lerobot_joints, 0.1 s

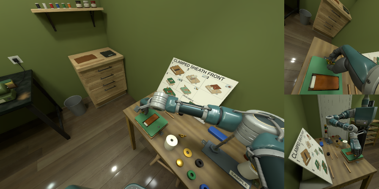R joints 81 18 -96 102 52 -55 51, 500 150 835, -1 3 -100, 71 70 1, 13, tips 15 33 125, 24 60 126, 6 61 126, -10 42 58, -22 41 52. Torso joints 624. Base. Camera 132 27 1351, 68 26 -68, 35 -94 0
{"j1.pos": 80.9, "j2.pos": 18.3, "j3.pos": -95.9, "j4.pos": 101.7, "j5.pos": 52.1, "j6.pos": -55.0, "j7.pos": 50.9, "grip.pos": 13, "thumb_x.pos": 14.7, "thumb_y.pos": 32.9, "thumb_z.pos": 125.2, "index_x.pos": 23.9, "index_y.pos": 60.0, "index_z.pos": 125.7, "middle_x.pos": 6.5, "middle_y.pos": 61.3, "middle_z.pos": 125.8, "ring_x.pos": -9.9, "ring_y.pos": 42.0, "ring_z.pos": 57.6, "little_x.pos": -21.8, "little_y.pos": 41.0, "little_z.pos": 52.0, "t1.pos": 624.3, "forward.pos": 0.0, "left.pos": 0.0, "turn_left.pos": 0.0}

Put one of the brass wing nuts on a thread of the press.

{"j1.pos": 82.6, "j2.pos": 18.4, "j3.pos": -95.0, "j4.pos": 102.9, "j5.pos": 53.3, "j6.pos": -57.4, "j7.pos": 52.1, "grip.pos": 17, "thumb_x.pos": 14.8, "thumb_y.pos": 30.4, "thumb_z.pos": 125.2, "index_x.pos": 23.9, "index_y.pos": 62.5, "index_z.pos": 125.7, "middle_x.pos": 6.5, "middle_y.pos": 63.9, "middle_z.pos": 125.8, "ring_x.pos": -10.0, "ring_y.pos": 41.7, "ring_z.pos": 57.7, "little_x.pos": -21.3, "little_y.pos": 40.6, "little_z.pos": 52.5, "t1.pos": 625.1, "forward.pos": 0.1, "left.pos": 0.1, "turn_left.pos": 0.0}
